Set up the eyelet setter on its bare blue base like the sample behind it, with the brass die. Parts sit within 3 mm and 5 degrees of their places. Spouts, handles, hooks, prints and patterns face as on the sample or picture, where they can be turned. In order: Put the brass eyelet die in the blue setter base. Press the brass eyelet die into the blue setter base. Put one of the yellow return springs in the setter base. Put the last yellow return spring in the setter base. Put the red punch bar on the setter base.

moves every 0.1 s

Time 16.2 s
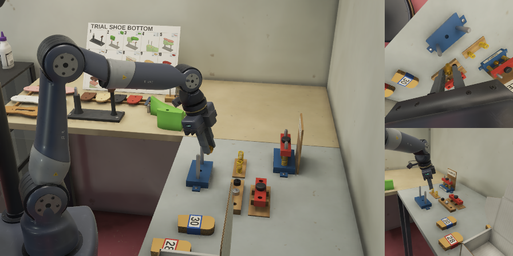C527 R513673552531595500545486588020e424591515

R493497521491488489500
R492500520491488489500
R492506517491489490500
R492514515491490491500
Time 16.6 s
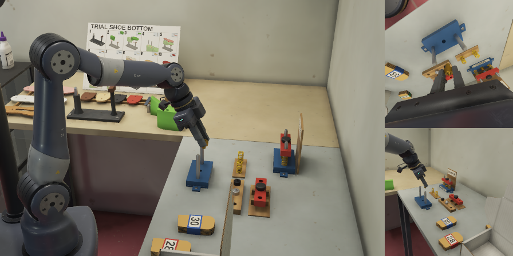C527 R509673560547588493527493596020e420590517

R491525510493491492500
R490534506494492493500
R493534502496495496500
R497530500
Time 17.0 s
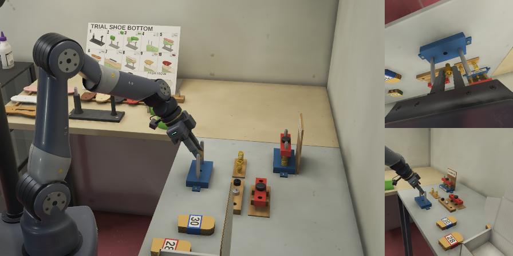C527 R506686564556582491515500599020e422591522

R499521499
R499513499
R500506499
R500503499
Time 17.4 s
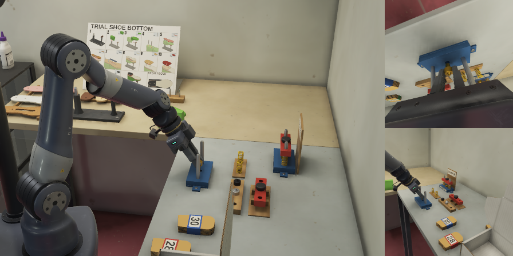C527 R506693564556583491515500599020e425592524

R500501499
hold
R500500499500500499500
hold
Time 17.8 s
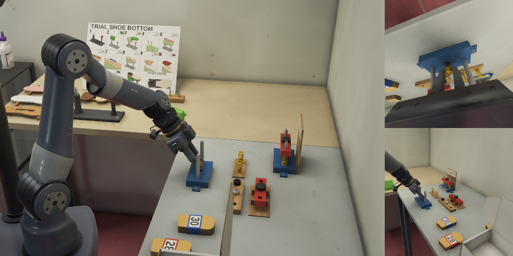C527 R506693564556582491515500599020e425592524

hold
hold
R501500499500500499500
R502500499
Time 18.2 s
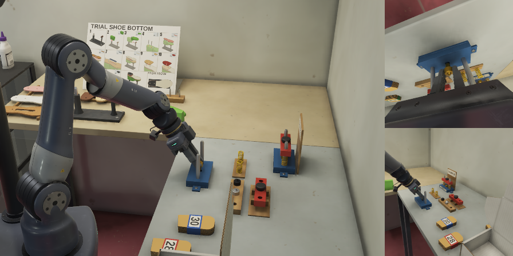C527 R506694564557582491515500599020e425593525

R501501499500500499500
R501501499
R500503499
R500505499
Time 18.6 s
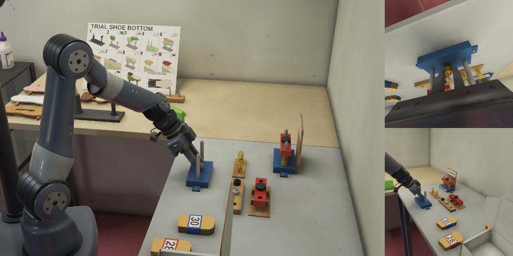C527 R507695564558581491515500599020e426593525

R500506499
R500507499
R500506499
R500504499
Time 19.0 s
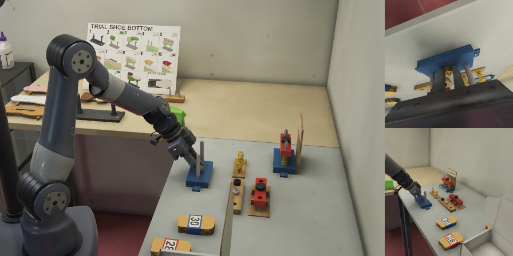C527 R507698564557581491515500599020e427594527

hold
R500501499
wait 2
R500501499500500500510
R500501499500500500508
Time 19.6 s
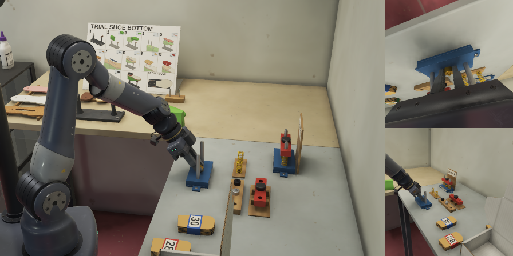C527 R507698564558581491515500599024e427594527

hold
hold
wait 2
R499495497
R500487497501501501500
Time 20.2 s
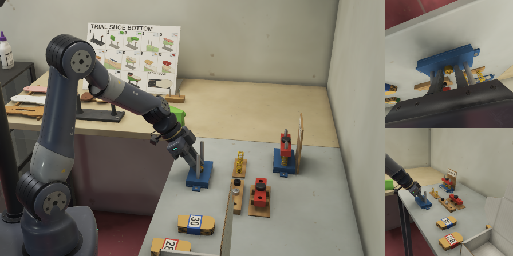C527 R507696564558581491515500599028e427593526

R503473498503506502500
R505463498504512503500
R507461499505515504500
R509466500506516505500
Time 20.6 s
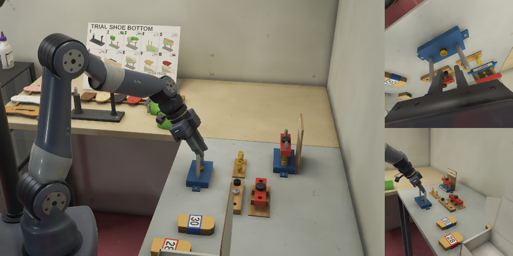C527 R509682563551585487533495594028e424592522

R510476502506517505500
R511484505506517504500
R512491506506517504500
R512494506506517504500
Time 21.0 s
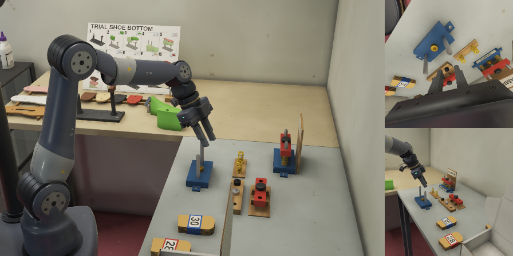C527 R514675566542589483556490582028e428593525

R512496507507517505500
R512497507507517505500
R512498507506517504500
R512499508506517504512
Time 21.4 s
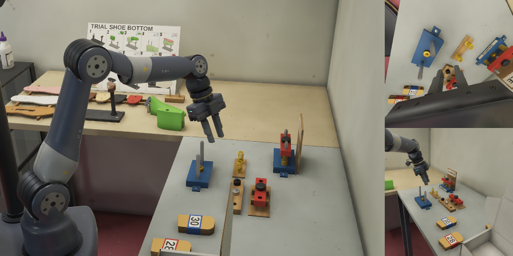C527 R520674569531594482576487563028e436597530

R512498508506516505500
R512498507506516505500
R512498507506517504500
R512499508506517504500
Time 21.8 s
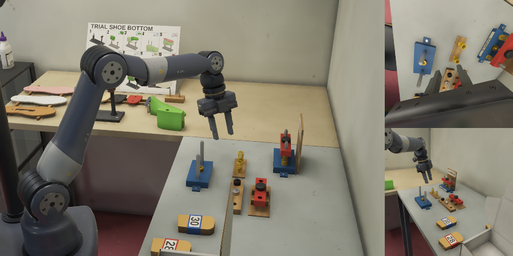C527 R525674573520597484591488541040e445603534

R512500508506516504500
R512502508506516504500
R512503508506515504500
R512505507506515504500
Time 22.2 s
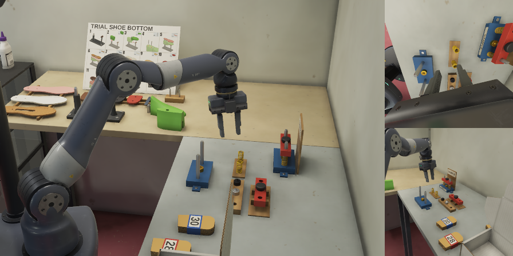C527 R531675577510599490598492517040e453609537

R512507507506515504500
R512509507506515504500
R513512508506514504500
R513514507505513504500
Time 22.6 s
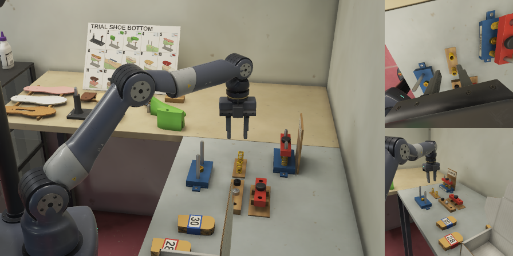C527 R537680581503600497600497495040e462617540

R510517505504511503500
R506520503503508502500
R502516501
R500511500
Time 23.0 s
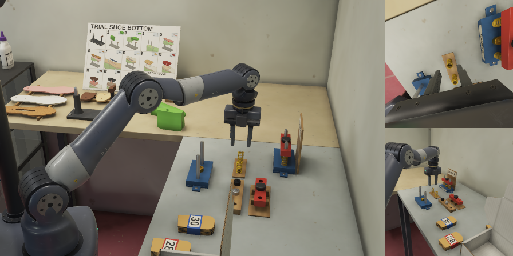C527 R539687583500600500599500485040e466623541

R500506499
R500504499
hold
R499500499
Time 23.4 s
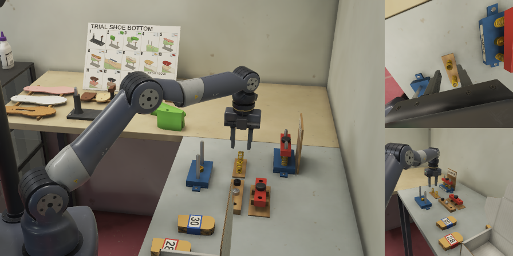C527 R539689583500600500599500485040e467623541

hold
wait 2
R500505499
R500511500
R500516500
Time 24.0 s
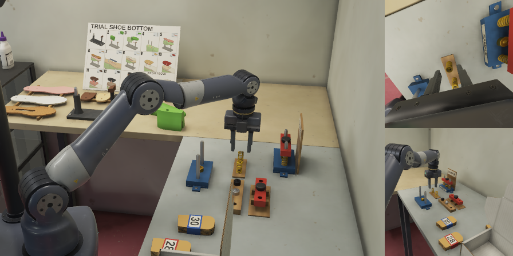C527 R540693583500600500599500485040e467624541

R500516500500500500491
R499514499
R499510499
hold
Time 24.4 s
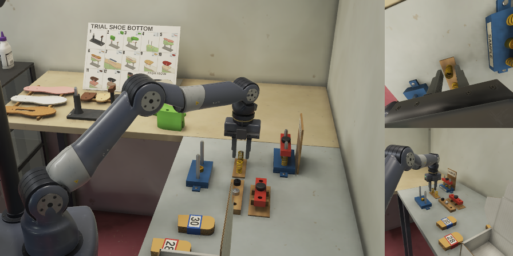C527 R540698583500600499599500485031e468625542

R499501499
hold
R500499499501500499469
hold
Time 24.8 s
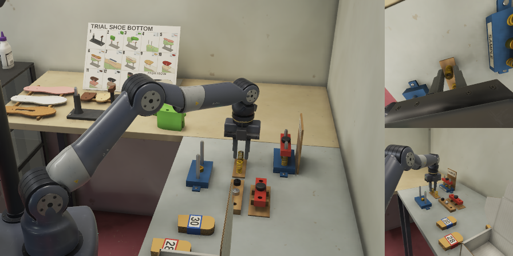C527 R540699583500600500599500485021e468625542

R499499498500500500500
R499499499
hold
hold
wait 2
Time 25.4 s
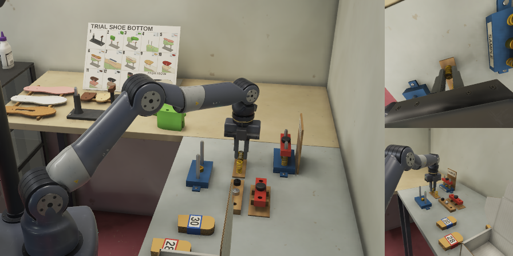C527 R540699583500600500599500485018e468625542

R499490499
R498480498
R493470497
R486465495
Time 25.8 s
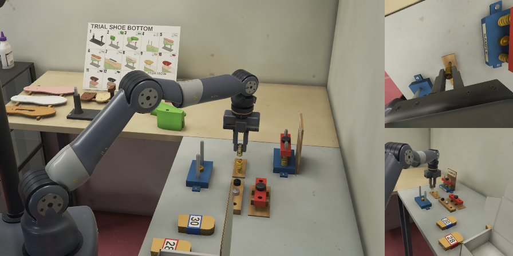C527 R538689582500600500599500485018e466622541

R474466493
R465471490
R461473489
R461473489
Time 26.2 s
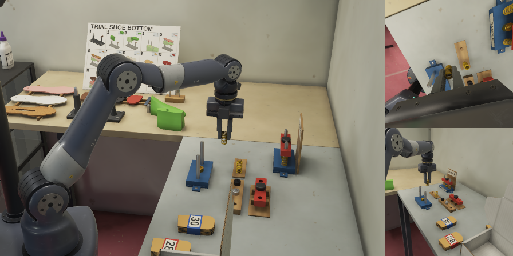C527 R523677578500600500599500485018e454609536

R461473489
R463476489
R468484491
R477494493
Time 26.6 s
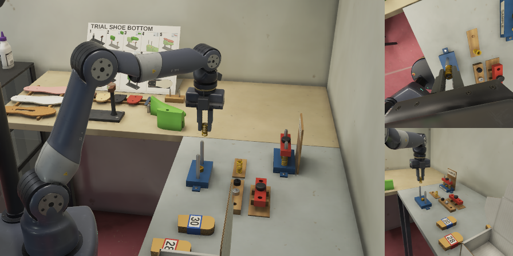C527 R509669574500600500599500485018e440599529

R488503496
R496507498
R500507499
R500504499
